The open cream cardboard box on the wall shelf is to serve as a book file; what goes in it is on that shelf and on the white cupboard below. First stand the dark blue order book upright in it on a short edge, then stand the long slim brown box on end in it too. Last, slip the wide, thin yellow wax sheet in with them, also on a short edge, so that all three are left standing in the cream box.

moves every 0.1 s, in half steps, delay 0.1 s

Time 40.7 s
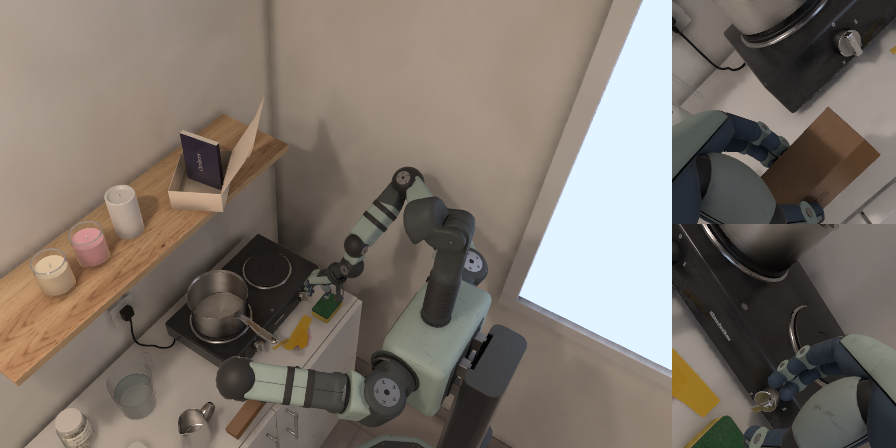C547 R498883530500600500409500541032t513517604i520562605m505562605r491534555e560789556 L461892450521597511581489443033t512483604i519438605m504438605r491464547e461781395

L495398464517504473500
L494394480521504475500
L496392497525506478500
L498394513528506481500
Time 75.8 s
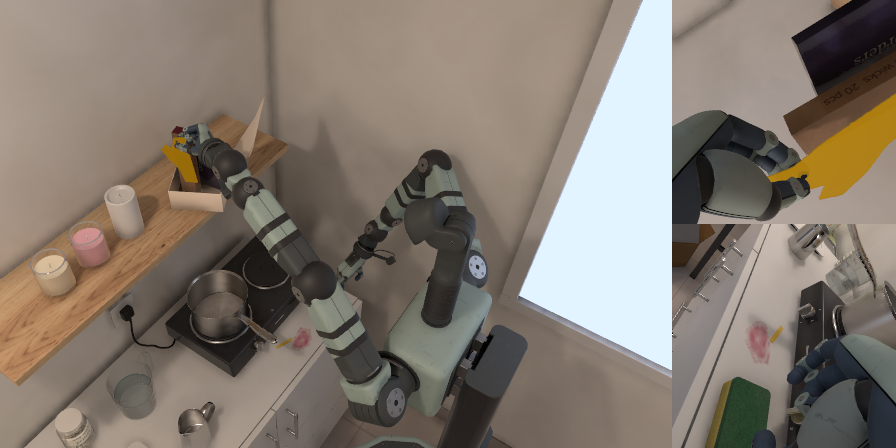C547 R522882540500600500418500443028t513512591i513567591m505536563r492534556e576773556 L417727516409534524480514403000t513464604i520455605m506454605r492464547e497747434

hold
L496520493507502505500
L493540490515502508500
L497552486513502507500e509476461
L502554490e501488477
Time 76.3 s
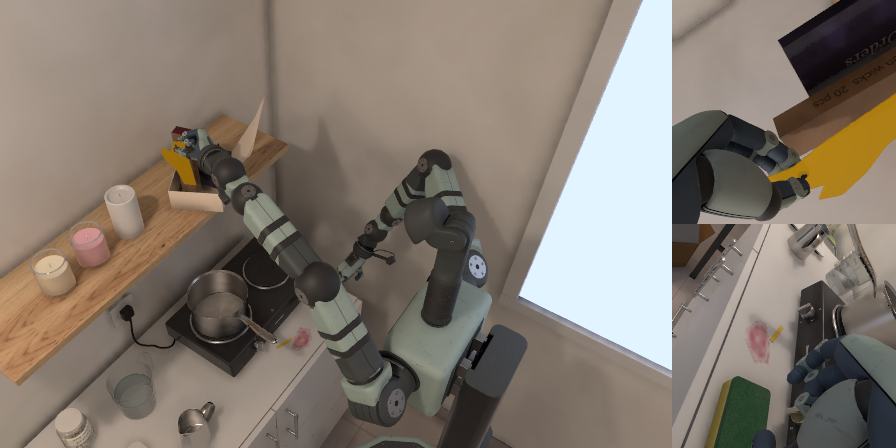C547 R522882541500600500418500443028t513512591i513567591m505536563r492534556e576773556 L416733516408529527478519404000t513464604i520455605m506454605r492464547e500742428

L502556495e498496488
L499556498
L501536497
hold
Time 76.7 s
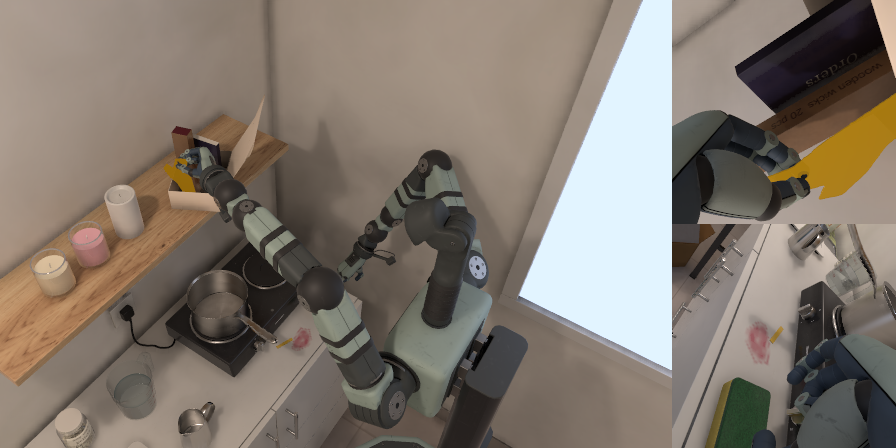C547 R522882540500600500418500443028t513512591i513567591m505536563r492534556e575773556 L416744516408528527478520405000t513464604i520455605m506454605r492464547e500741425

hold
hold
hold
Lt501491496i499504499m499505497
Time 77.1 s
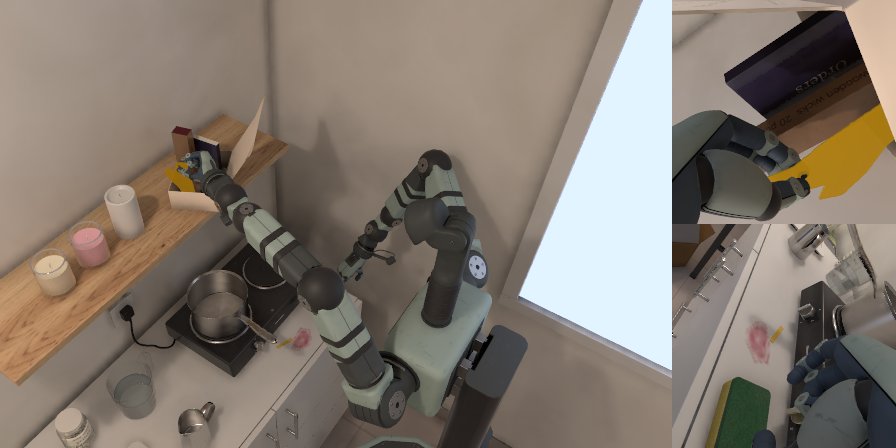C547 R522882540500600500418500443028t513512591i513567591m505536563r492534556e576773556 L416745516408528527478520405000t513464604i520455605m506454605r492464547e501740425

L498498496
hold
hold
hold
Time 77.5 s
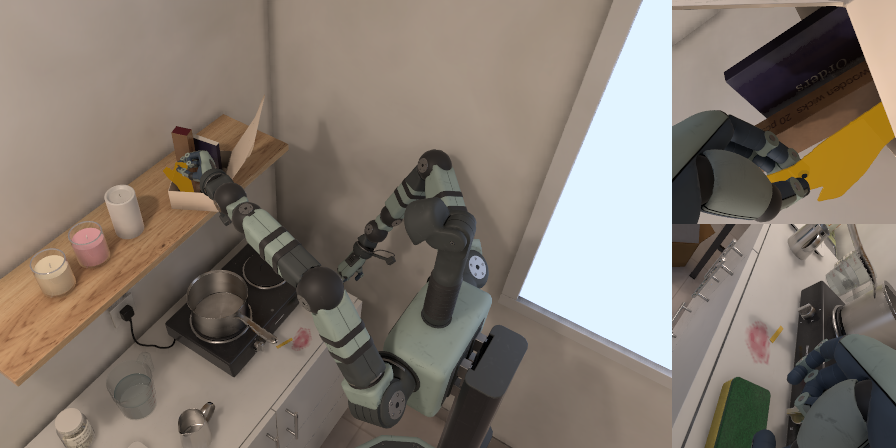C547 R522882541500600500418500443028t513512591i513567591m505536563r492534556e576773556 L416745516408528527478520404000t513464603i520454605m505454604r492464547e500741425

L494502489498498496500
L487506484495498496500
L482508483494500494500
L485508485494500494500
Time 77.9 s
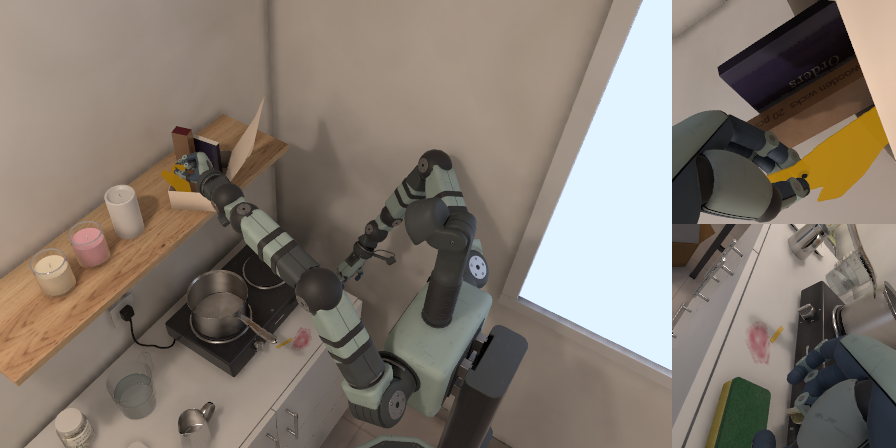C547 R522882541500600500418500443028t513512591i513567591m505536563r492534556e576773556 L413746514409532526479518404000t513464603i520454605m505454604r492464547e499741425

L492510489
L499512494
hold
hold
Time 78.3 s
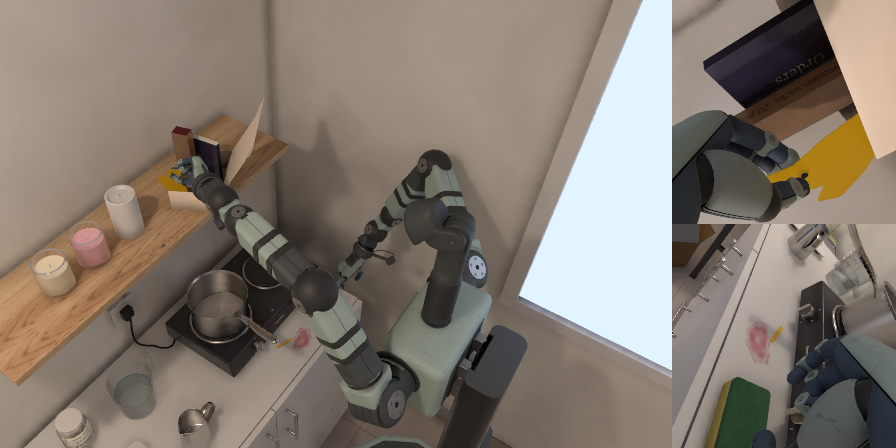C547 R522882540500600500418500443028t513512591i513567591m505536563r492534556e576773556 L412748513409533525479517404000t513464603i520454605m505454604r492464547e498742425

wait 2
L500500496t500496498i499503499m500502499
Lt501500500i500500501m500501500
Lt500501500i500499500m500499500
Lm500499500
Lt500501500i500499499m500499500
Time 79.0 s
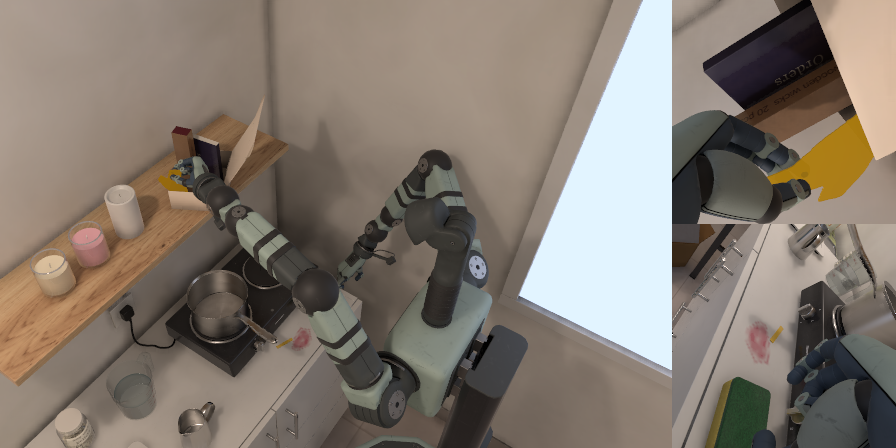C547 R522882541500600500418500443028t513512591i513567591m505536563r492534556e576773556 L412748513409533525479517404000t513465604i520453606m505453605r492464547e498742425

Lt500501500i500498500m500498500
Lt500505500i500494500m500495500
Lt500510501i500491500m500491500r500501504
Lt500511501i500491500m500491501
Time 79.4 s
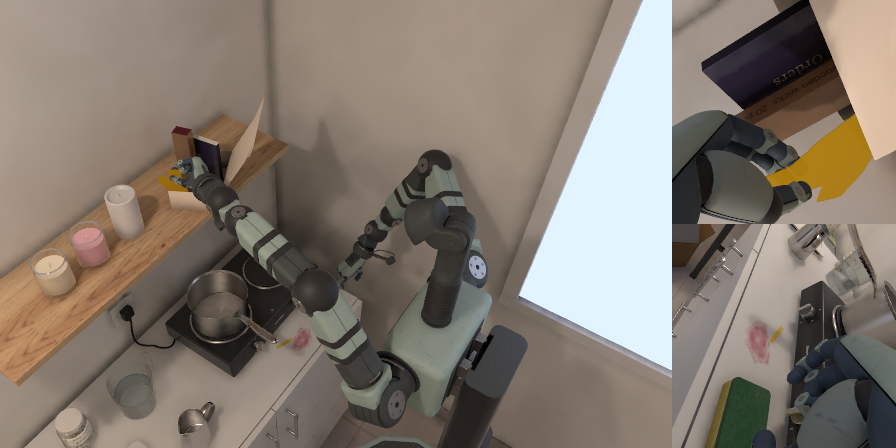C547 R522882541500600500418500443028t513512591i513567591m505536563r492534556e576773556 L412748513409534525479517404009t513470604i520448606m506449605r492464547e498742425

Lt500509501r500501504
Lm500497500r500501505
hold
Lr500501504
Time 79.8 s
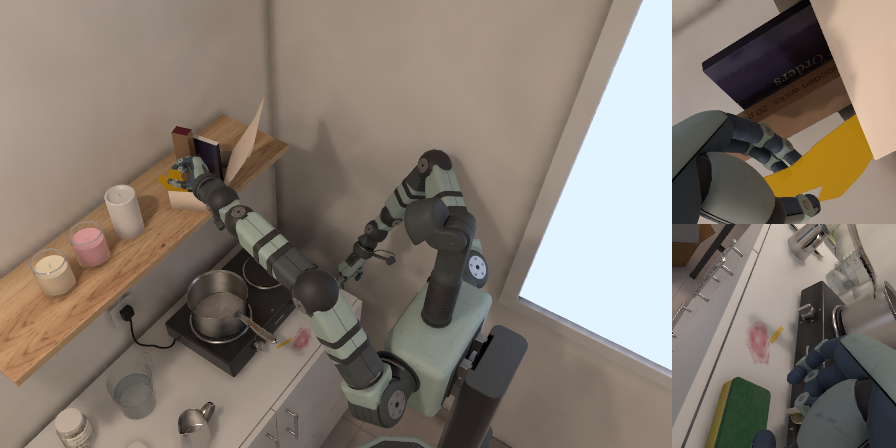C547 R522882541500600500418500443028t513512591i513567591m505536563r492534556e576773556 L412748513409533525479517404023t513478605i520442606m506442605r492466553e498742425

Lt500501500r500500502
L504490495
L511476492
L516466492
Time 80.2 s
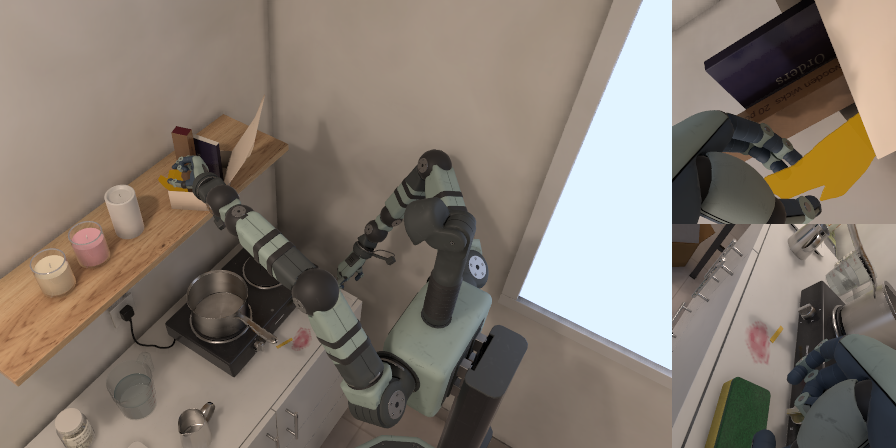C547 R522882541500600500418500443028t513512591i513567591m505536563r492534556e576773556 L413746513409533525479517404024t513479605i520442606m506442605r492466555e499741425

L518462491
L518460491
L518462488
L523470474
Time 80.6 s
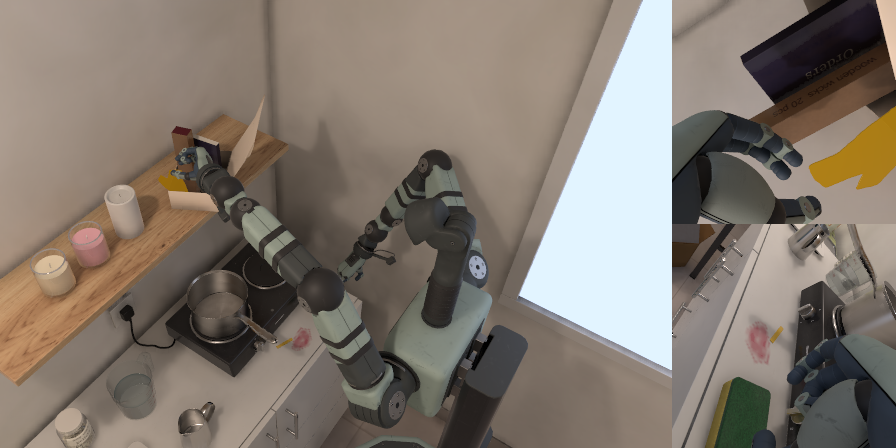C547 R522882541500600500418500443028t513512591i513567591m505536563r492534556e576773556 L416738512409533525479517404024t513479605i520442606m506442605r492466555e501740424

L530486450
L535498429
L536504419
L534506428
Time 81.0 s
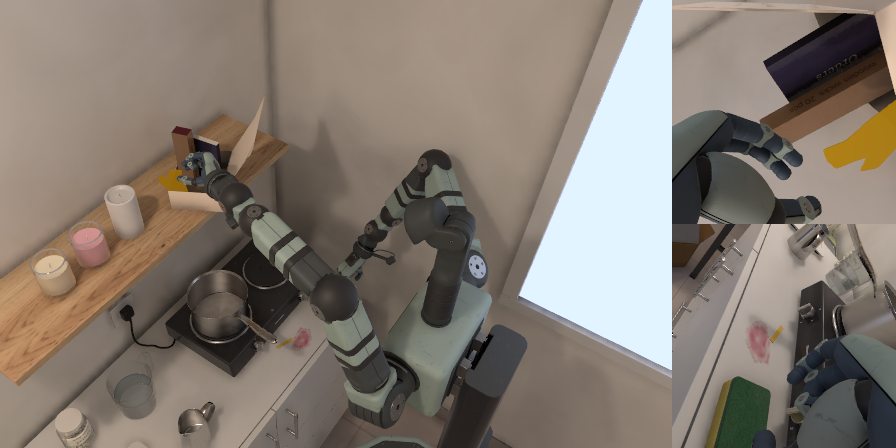C547 R522882540500600500418500443028t513512591i513567591m505536563r492534556e576773556 L423737500409533525479517404024t513479605i520442606m506442605r492466555e509733412

L525508444e499494430
L520508453e459510411
L517504459e455518420
L510500472e476512459
